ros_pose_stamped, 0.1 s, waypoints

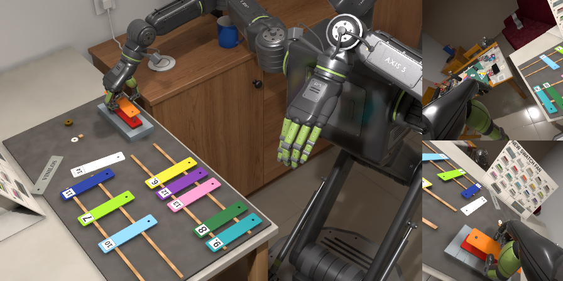R 294 -578 919, -2 0 -100, 98 -20 -2, 19, tips 16 23 107, 17 69 108, 6 45 63, -10 43 56, -22 42 51. L 365 92 1192, 0 0 -100, -100 0 0, 96, tips 15 12 123, 21 -106 124, 4 -106 125, -13 -107 122, -28 -104 102. Base. Camera 1088 570 1945, -53 -54 -65, -67 74 -6
right_pose: {position: {x: 0.2936, y: -0.5785, z: 0.9189}, orientation: {x: -0.774, y: -0.634, z: 0.009, w: 0.007}}
right_gripper: {position: 0.0193}
right_thumb: {thumb_x: 0.0163, thumb_y: 0.0226, thumb_z: 0.1071}
right_index: {index_x: 0.0170, index_y: 0.0688, index_z: 0.1080}
right_middle: {middle_x: 0.0064, middle_y: 0.0451, middle_z: 0.0628}
right_ring: {ring_x: -0.0099, ring_y: 0.0430, ring_z: 0.0558}
right_little: {little_x: -0.0216, little_y: 0.0417, little_z: 0.0512}
left_pose: {position: {x: 0.3646, y: 0.0920, z: 1.1916}, orientation: {x: -0.708, y: 0.707, z: 0.001, w: 0.000}}
left_gripper: {position: 0.0960}
left_thumb: {thumb_x: 0.0150, thumb_y: 0.0120, thumb_z: 0.1231}
left_index: {index_x: 0.0211, index_y: -0.1057, index_z: 0.1242}
left_middle: {middle_x: 0.0040, middle_y: -0.1062, middle_z: 0.1253}
left_ring: {ring_x: -0.0125, ring_y: -0.1069, ring_z: 0.1215}
left_little: {little_x: -0.0281, little_y: -0.1044, little_z: 0.1022}
base: {forward: 0.0000, left: 0.0000, turn_left: 0.000}

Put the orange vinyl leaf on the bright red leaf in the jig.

right_pose: {position: {x: 0.2933, y: -0.5782, z: 0.9097}, orientation: {x: -0.772, y: -0.636, z: 0.007, w: 0.003}}
right_gripper: {position: 0.0042}
right_thumb: {thumb_x: 0.0158, thumb_y: 0.0285, thumb_z: 0.1042}
right_index: {index_x: 0.0180, index_y: 0.0612, index_z: 0.1053}
right_middle: {middle_x: 0.0064, middle_y: 0.0451, middle_z: 0.0627}
right_ring: {ring_x: -0.0101, ring_y: 0.0429, ring_z: 0.0557}
right_little: {little_x: -0.0211, little_y: 0.0408, little_z: 0.0520}
left_pose: {position: {x: 0.3646, y: 0.0920, z: 1.1916}, orientation: {x: -0.708, y: 0.707, z: 0.000, w: 0.000}}
